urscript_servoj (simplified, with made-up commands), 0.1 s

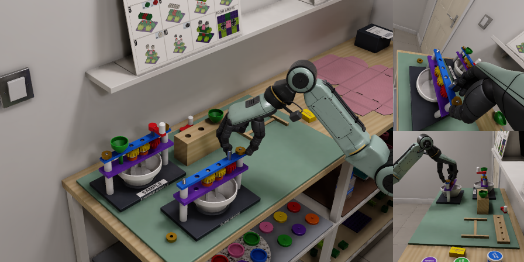R joints -3 5 127 15 -93 -17, 547 94 165, 6 3 -100, 90 43 7, 34, tips 20 29 148, 31 83 150, 8 83 150, -13 49 80. Torso joints 724. Base. Camera 115 1134 1000, 39 -72 -57, -87 -49 3
servoj([-0.0503, 0.0829, 2.2207, 0.2537, -1.6242, -0.2915])
rq_move(179)
set_thumb([0.020, 0.029, 0.148])
set_index([0.031, 0.083, 0.150])
set_middle([0.008, 0.083, 0.150])
set_ring([-0.013, 0.049, 0.080])
set_torso([0.724])
set_base([0.000, 0.000, 0.0000])

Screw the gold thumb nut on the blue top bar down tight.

servoj([-0.0280, 0.0876, 2.2124, 0.3017, -1.6315, -0.3345])
set_thumb([0.020, 0.030, 0.148])
set_ring([-0.013, 0.048, 0.079])
set_base([0.000, 0.000, -0.0004])
